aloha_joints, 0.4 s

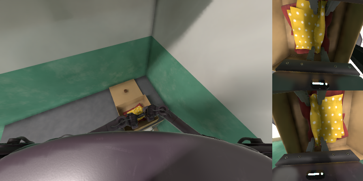R joints 2 26 -42 92 -38 -58 -33, 356 -79 65, 14 14 -98, 90 40 19, 19. L joints 5 23 -63 94 -14 -71 12, 308 27 65, 20 1 -98, -89 -41 -18, 20. Torso joints 939. Base. Head 0 58. Camera 123 0 856, 53 0 -85, 0 -100 0
[0.091, 0.408, -1.092, 1.646, -0.243, -1.231, 0.209, 0.18, 0.033, 0.446, -0.731, 1.607, -0.665, -1.005, -0.567, 0.18, 0.939, 0.000, 0.000, 0.000, 0.000, 1.013]

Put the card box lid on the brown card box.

[0.027, 0.374, -0.999, 1.647, -0.322, -1.238, 0.195, 0.18, 0.016, 0.410, -0.672, 1.595, -0.781, -1.060, -0.524, 0.18, 0.939, 0.000, 0.000, 0.000, 0.001, 1.013]
